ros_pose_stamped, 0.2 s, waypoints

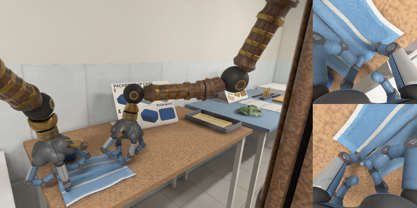R 487 154 845, 3 17 -98, 100 -8 1, 3, tips 0 -11 179, 34 0 132, 1 12 179, -34 0 132. L 504 377 843, -1 -17 -99, -100 8 0, 23, tips 0 30 183, 34 0 132, 0 -12 175, -34 0 132. Base. Camera -116 539 1292, 70 -66 -27, -68 -74 4
right_pose: {position: {x: 0.4866, y: 0.1539, z: 0.8454}, orientation: {x: -0.732, y: -0.675, z: -0.069, w: 0.054}}
right_gripper: {position: 0.0033}
right_thumb: {thumb_x: 0.0000, thumb_y: -0.0111, thumb_z: 0.1789}
right_index: {index_x: 0.0340, index_y: 0.0001, index_z: 0.1324}
right_middle: {middle_x: 0.0006, middle_y: 0.0118, middle_z: 0.1788}
right_ring: {ring_x: -0.0343, ring_y: -0.0001, ring_z: 0.1324}
left_pose: {position: {x: 0.5039, y: 0.3771, z: 0.8433}, orientation: {x: 0.674, y: -0.734, z: 0.058, w: 0.062}}
left_gripper: {position: 0.0228}
left_thumb: {thumb_x: 0.0000, thumb_y: 0.0304, thumb_z: 0.1829}
left_index: {index_x: 0.0343, index_y: -0.0001, index_z: 0.1320}
left_middle: {middle_x: 0.0003, middle_y: -0.0120, middle_z: 0.1746}
left_ring: {ring_x: -0.0342, ring_y: 0.0002, ring_z: 0.1321}
base: {forward: 0.0000, left: 0.0000, turn_left: 0.000}

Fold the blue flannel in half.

right_pose: {position: {x: 0.4869, y: 0.1543, z: 0.8449}, orientation: {x: -0.732, y: -0.675, z: -0.069, w: 0.054}}
right_gripper: {position: 0.0000}
right_thumb: {thumb_x: 0.0000, thumb_y: -0.0074, thumb_z: 0.1776}
right_index: {index_x: 0.0338, index_y: 0.0001, index_z: 0.1324}
right_middle: {middle_x: -0.0003, middle_y: 0.0028, middle_z: 0.1737}
right_ring: {ring_x: -0.0347, ring_y: -0.0001, ring_z: 0.1325}
left_pose: {position: {x: 0.5057, y: 0.3763, z: 0.8388}, orientation: {x: 0.674, y: -0.734, z: 0.062, w: 0.059}}
left_gripper: {position: 0.0075}
left_thumb: {thumb_x: 0.0000, thumb_y: 0.0184, thumb_z: 0.1819}
left_index: {index_x: 0.0344, index_y: -0.0001, index_z: 0.1323}
left_middle: {middle_x: 0.0003, middle_y: -0.0050, middle_z: 0.1736}
left_ring: {ring_x: -0.0343, ring_y: 0.0003, ring_z: 0.1324}
